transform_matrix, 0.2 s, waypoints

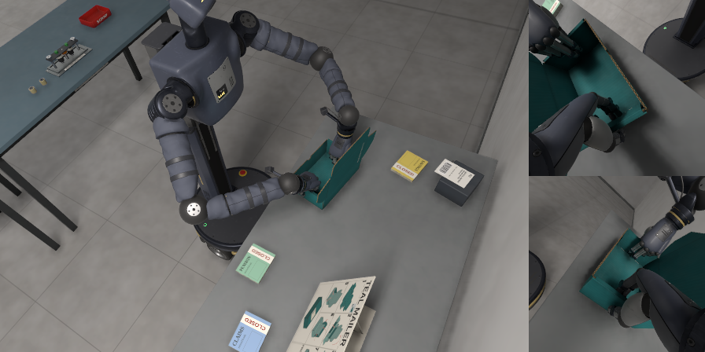R 482 -84 39, 2 0 -100, 16 99 1, 3, tips 15 34 124, 22 52 125, 6 51 124, -10 44 56, -22 42 50. L 525 145 41, 8 47 -88, 14 87 48, 25, tips 15 -34 123, 24 -73 126, 6 -75 125, -10 -41 62, -21 -39 56. Base. Camera 837 -761 1255, -36 45 -82, 86 51 -10
right matrix: -0.988 0.155 0.020 0.482 0.155 0.988 0.005 -0.084 -0.019 0.008 -1.000 0.039; gripper: 0.003; thumb: 0.015 0.034 0.124; index: 0.022 0.052 0.125; middle: 0.006 0.051 0.124; ring: -0.010 0.044 0.056; little: -0.022 0.042 0.050
left matrix: -0.987 0.135 0.081 0.525 0.158 0.869 0.469 0.145 -0.007 0.476 -0.880 0.041; gripper: 0.025; thumb: 0.015 -0.034 0.123; index: 0.024 -0.073 0.126; middle: 0.006 -0.075 0.125; ring: -0.010 -0.041 0.062; little: -0.021 -0.039 0.056
base: 0.000 0.000 0.000

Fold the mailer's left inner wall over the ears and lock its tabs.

right matrix: -0.986 0.165 -0.010 0.475 0.165 0.986 0.003 -0.093 0.011 0.001 -1.000 0.023; gripper: 0.000; thumb: 0.020 0.072 0.103; index: 0.019 0.034 0.115; middle: 0.004 0.034 0.113
left matrix: -0.988 0.131 0.077 0.527 0.152 0.863 0.482 0.151 -0.003 0.488 -0.873 0.038; gripper: 0.010; thumb: 0.015 -0.033 0.123; index: 0.023 -0.067 0.125; middle: 0.006 -0.069 0.125; little: -0.021 -0.039 0.057
